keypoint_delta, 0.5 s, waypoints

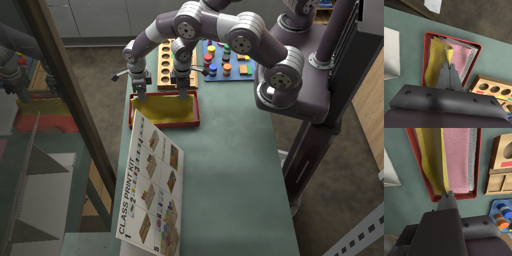R -36 1008 885, 0 100 -5, -10 5 99, 4. L -198 1009 878, 1 100 -5, -10 5 99, 4. Base. Camera 1120, 0 81 58, 100 0 0

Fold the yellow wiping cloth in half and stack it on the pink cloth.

R496529540500498494501499485 L496529539502500485501498495 B500500500
